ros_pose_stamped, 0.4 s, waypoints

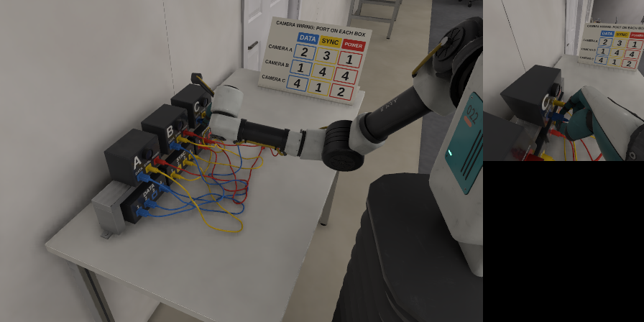R 552 -532 134, 55 -18 -82, -29 -96 2, 3, tips 16 35 124, 16 61 125, 7 45 63, -10 43 56, -22 42 50. Base. Camera 336 403 722, 9 -78 -62, -99 -12 1
pose: {position: {x: 0.5521, y: -0.5323, z: 0.1343}, orientation: {x: 0.943, y: -0.139, z: 0.298, w: 0.053}}
gripper: {position: 0.0030}
thumb: {thumb_x: 0.0157, thumb_y: 0.0349, thumb_z: 0.1237}
index: {index_x: 0.0161, index_y: 0.0605, index_z: 0.1252}
middle: {middle_x: 0.0069, middle_y: 0.0452, middle_z: 0.0628}
ring: {ring_x: -0.0098, ring_y: 0.0433, ring_z: 0.0559}
little: {little_x: -0.0223, little_y: 0.0420, little_z: 0.0504}
base: {forward: 0.0000, left: 0.0000, turn_left: 0.000}

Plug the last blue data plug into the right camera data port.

pose: {position: {x: 0.5553, y: -0.5331, z: 0.1345}, orientation: {x: 0.944, y: -0.140, z: 0.294, w: 0.049}}
gripper: {position: 0.0000}
thumb: {thumb_x: 0.0174, thumb_y: 0.0470, thumb_z: 0.1202}
index: {index_x: 0.0179, index_y: 0.0475, index_z: 0.1207}
middle: {middle_x: 0.0068, middle_y: 0.0444, middle_z: 0.0635}
ring: {ring_x: -0.0099, ring_y: 0.0430, ring_z: 0.0566}
little: {little_x: -0.0217, little_y: 0.0420, little_z: 0.0518}
base: {forward: 0.0000, left: 0.0007, turn_left: -0.001}
